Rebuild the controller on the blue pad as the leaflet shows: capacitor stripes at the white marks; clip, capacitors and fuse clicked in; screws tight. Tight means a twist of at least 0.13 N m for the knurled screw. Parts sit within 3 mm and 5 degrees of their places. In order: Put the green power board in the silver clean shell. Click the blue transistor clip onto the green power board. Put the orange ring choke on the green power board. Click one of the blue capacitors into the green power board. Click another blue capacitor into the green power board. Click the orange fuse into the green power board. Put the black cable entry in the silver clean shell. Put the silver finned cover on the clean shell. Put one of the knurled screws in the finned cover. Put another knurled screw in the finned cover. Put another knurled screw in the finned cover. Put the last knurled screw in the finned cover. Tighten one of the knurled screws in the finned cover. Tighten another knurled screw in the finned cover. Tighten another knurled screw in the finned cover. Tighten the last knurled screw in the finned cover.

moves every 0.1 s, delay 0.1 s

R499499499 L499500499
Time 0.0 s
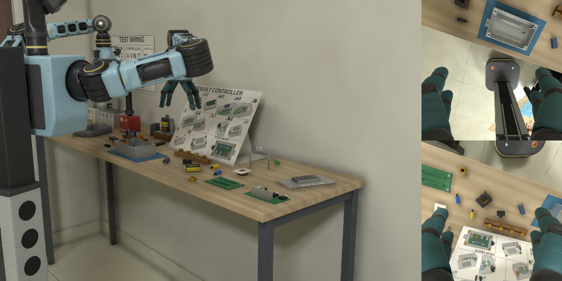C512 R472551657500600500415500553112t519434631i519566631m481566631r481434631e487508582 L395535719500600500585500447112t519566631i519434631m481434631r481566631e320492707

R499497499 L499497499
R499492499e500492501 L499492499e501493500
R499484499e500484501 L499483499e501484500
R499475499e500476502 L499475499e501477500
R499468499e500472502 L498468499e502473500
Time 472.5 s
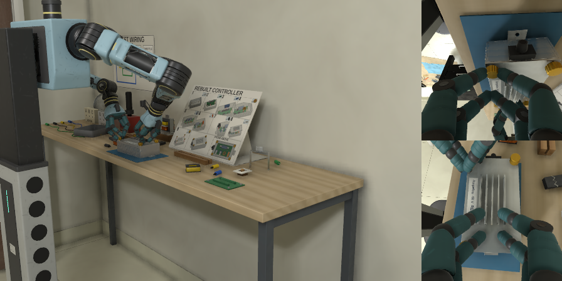C512 R431592718460582541571500570016t519484631i519516631m481516631r481484631e470525624 L404592731526587459584500554011t519514629i519487630m481495630r481504631e322519780

L496499499499551500500
L497499499499543500500
L498499500500528500500
hold
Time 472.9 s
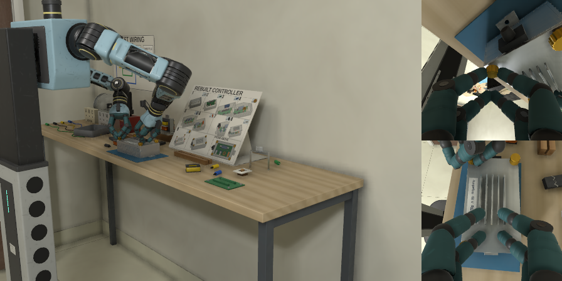C512 R431592718460582541571500570016t519484631i519516631m481516631r481484631e470525624 L403592731502587450600501505011t519514629i519487630m481495630r481504631e333519780

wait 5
Li500541467
hold
Rr500492504
Rm500506503
hold
hold
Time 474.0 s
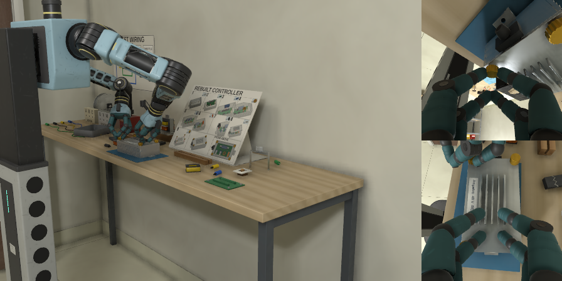C512 R431592718460582541571500570016t519484631i519516631m481516631r481484631e470525624 L402592731496587450600501493010t519514629i519487630m481495630r481504631e336520779

Rr500491503
L500499500500502500500
Rm500506501 L500499500500508500500
Rr500491502 L499499500500515500500
L499499500500514500500
hold
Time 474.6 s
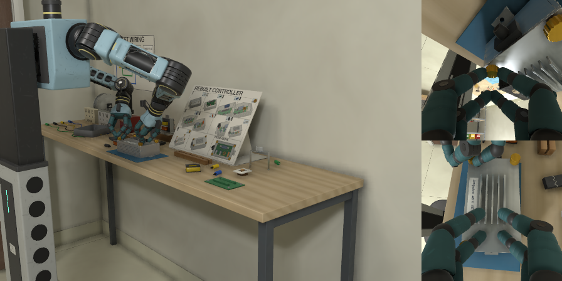C512 R431592718460582541571500570016t519484631i519516631m481516631r481484632e470525624 L402592731492587451599501486010t520514629i519487630m481495630r481504631e337520779

hold
L500499500
Lt499474486i501542467
Li501542467
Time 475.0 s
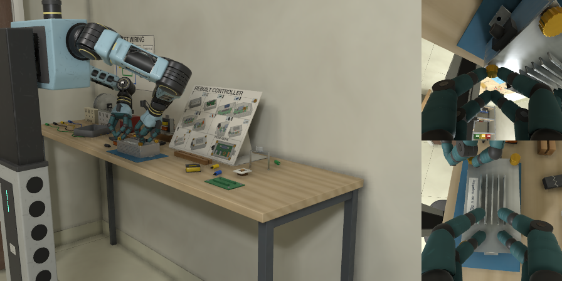C512 R431592718460582541571500570016t519484631i519516631m481516631r481484631e470525624 L402592731489587451598501479010t520514629i519487630m481495630r481504631e339520779

L500499500500504499500i501542467
L499499500500512499500i501542467
L499499501500515500500i501542467
Li501542467
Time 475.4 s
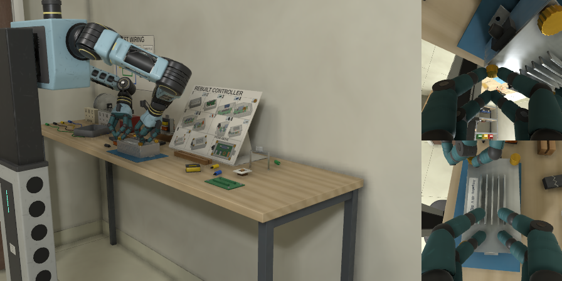C512 R431592718460582541571500570016t519484631i519516631m481516631r481484631e470525624 L402592731488587451597500477010t520514629i519487630m481495630r481504631e340520779

L500499500i502542467
Li502542467
Li502542467
Li502542467
